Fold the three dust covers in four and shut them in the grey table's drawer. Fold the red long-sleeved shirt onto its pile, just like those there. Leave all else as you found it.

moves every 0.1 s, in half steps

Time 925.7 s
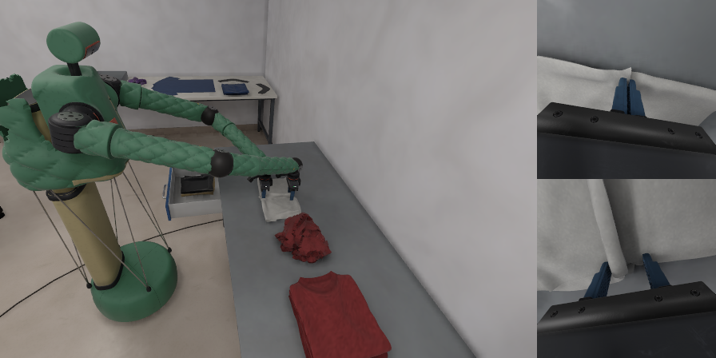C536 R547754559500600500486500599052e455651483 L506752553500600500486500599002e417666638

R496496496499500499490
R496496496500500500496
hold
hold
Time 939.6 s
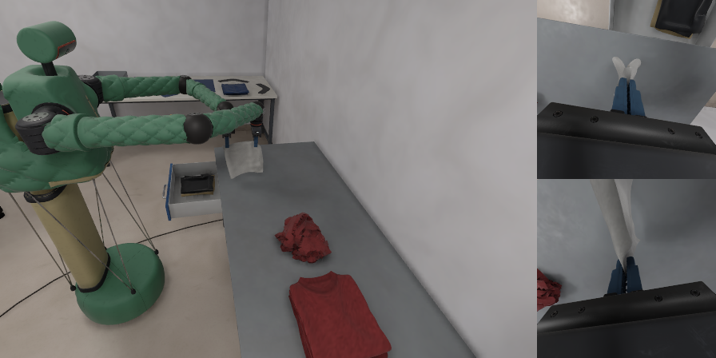C536 R492691592500600500485500599004e436612480 L452692587500600500485500599002e371636683

hold
R500500500
hold
hold
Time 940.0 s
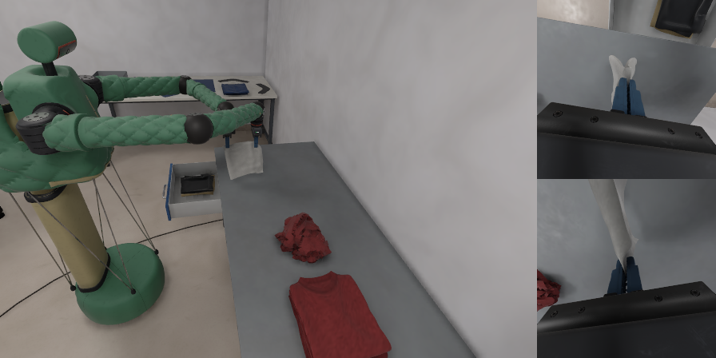C536 R492692593500600500485500599004e436613481 L452692587500600500485500599002e371637683

hold
hold
L498496496
hold
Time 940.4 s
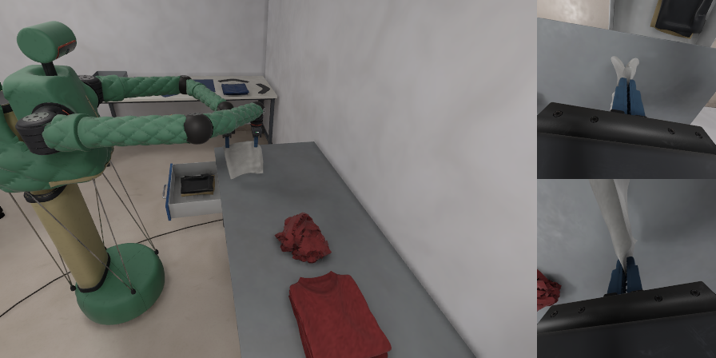C536 R492692593500600500485500599004e436613480 L452692587500600500485500599002e371636683

hold
hold
hold
hold
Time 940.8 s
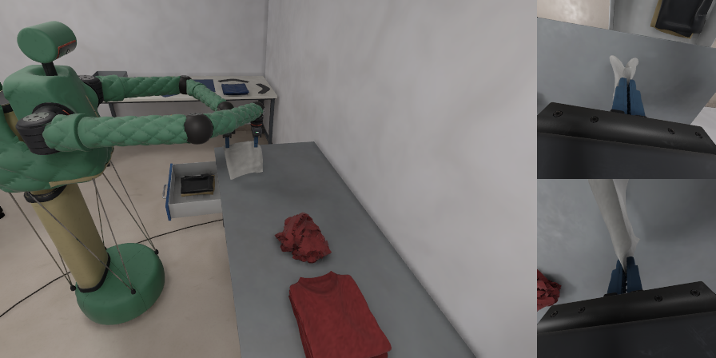C536 R492692593500600500485500599004e436613480 L452692587500600500485500599002e371637683

hold
hold
hold
hold
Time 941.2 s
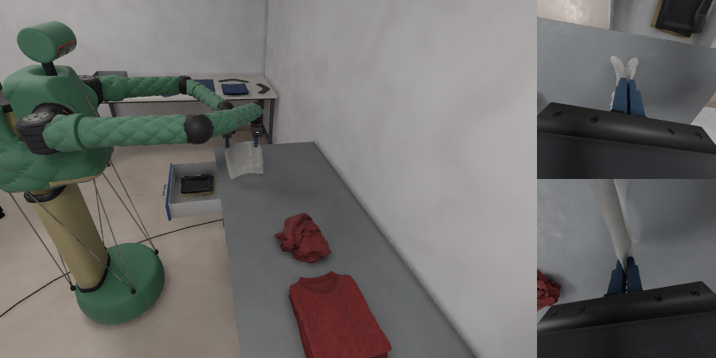C536 R492692593500600500485500599004e436613480 L452692587500600500485500599002e371637683

hold
hold
hold
hold
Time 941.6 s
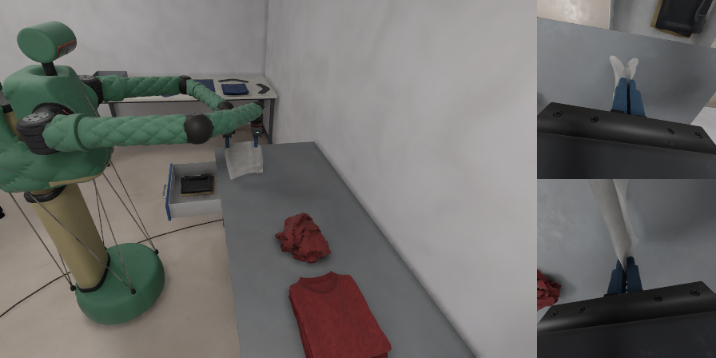C536 R492692593500600500485500599004e436613480 L452692587500600500485500599002e371637683

hold
hold
hold
hold
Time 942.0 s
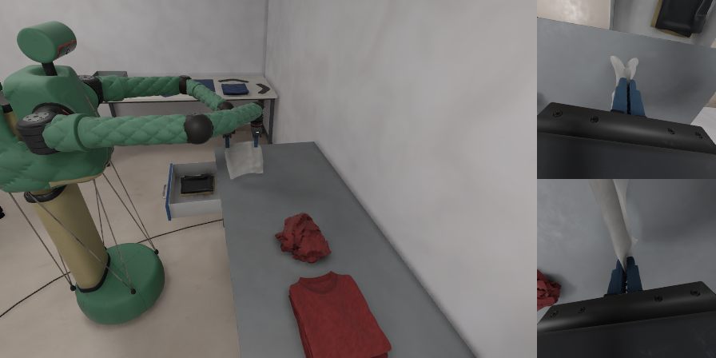C536 R492692593500600500485500599004e436613480 L452692587500600500485500599002e371637683

hold
R482496502 L480498504
R462498509 L464498511
R440498519 L442498520
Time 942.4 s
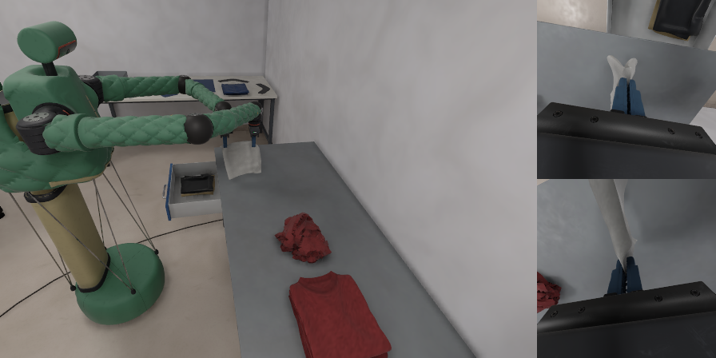C536 R488692594500600500485500599004e436613480 L448692588500600500485500599002e368637686

R426498525e498504520 L426500525
R419500527 L417502527
R419500527 L417502527
R418504526 L418502529
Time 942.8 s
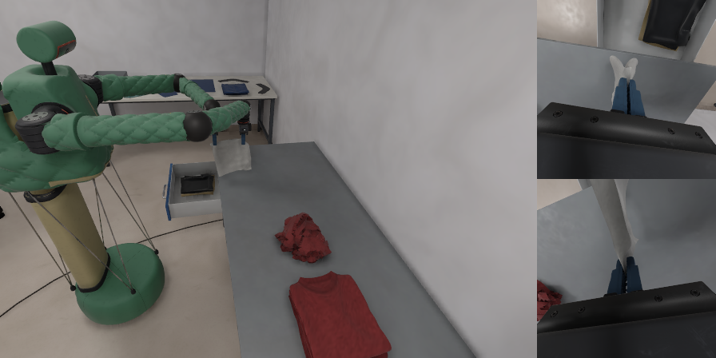C536 R472693601500600500485500599004e436611481 L431693595501600500485500599002e358638695

R418502526e497508527 L418502529e447498538
R419502527e497506530 L418500529
R419500527e498508533 L418500529
R418500526e498512533 L417502527
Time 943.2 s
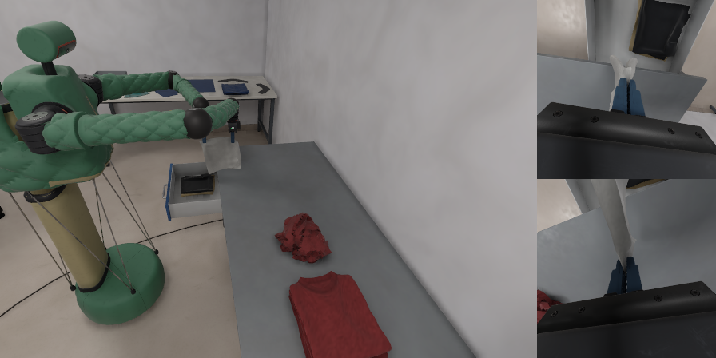C536 R458694606500600500485500599004e435610484 L417693600501600500485500599002e345636704

R417500527e496508534 L417502527
R419500527501502501500e496508534 L417500527501502501500
R419500527 L419500527
R419500524 L419502527
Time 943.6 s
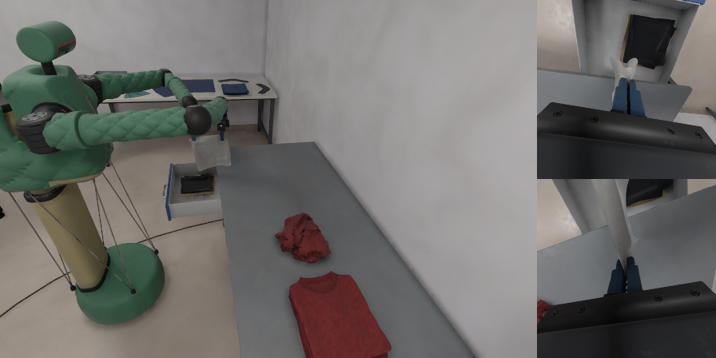C536 R439695613500600500486500599004e435609488 L398694608501600500486500599002e331636711

R418502526 L418502529499500501500
R424502528e493508547 L421504531
R424504534 L427506534
R431508541 L433512542
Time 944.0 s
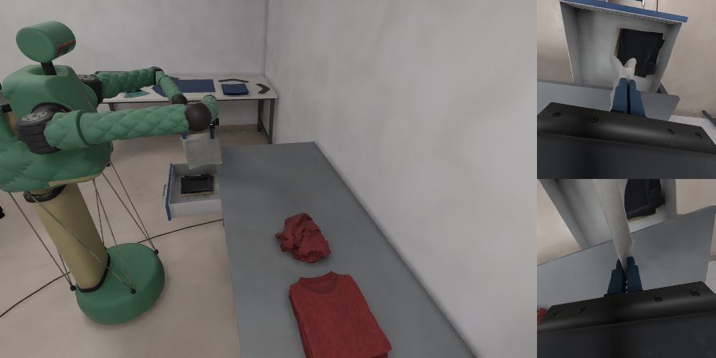C536 R424696620500600500486500599004e433608496 L383696615500600500486500599002e315635718

R440516546499502501500 L443516551501502501500
R455522554 L455522559
R464526562500502500500e480532579 L465526566500502500500
R470530567e476532583 L470530570500502500500
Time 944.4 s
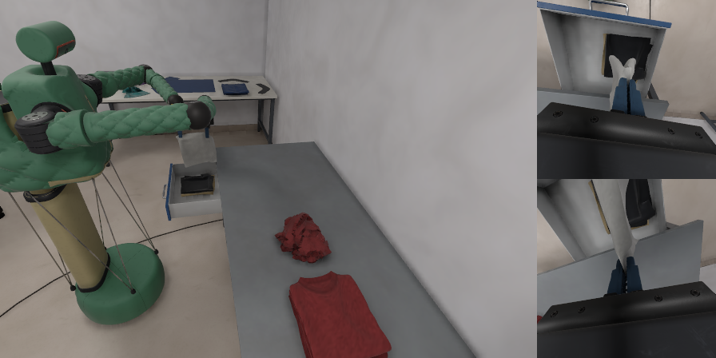C536 R415701632499600500488500599004e431613508 L374701628500600500488500599002e296634722

R470530570501502499500e474534584 L470530573500504500500
R469530571501504499500e471540584 L470530573
R470530570e468542584 L470530573
R470528570e465542581 L470528573501502499500
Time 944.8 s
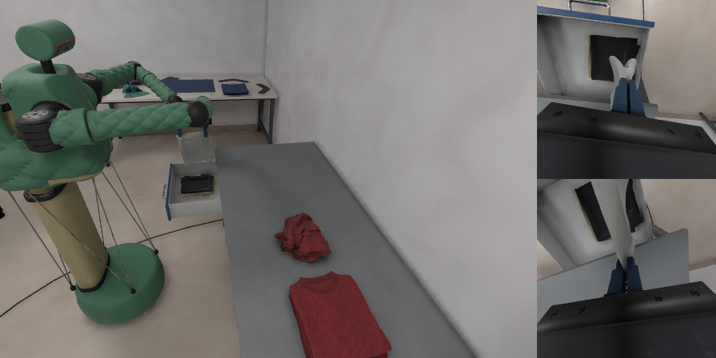C536 R410707645500600500489500599004e426618524 L369707641500600499489501599002e277630724

R473526570501502501500e459536584 L473526572
R474522574 L476524575
R477518576 L479520578
R479520575501500499500 L479518578
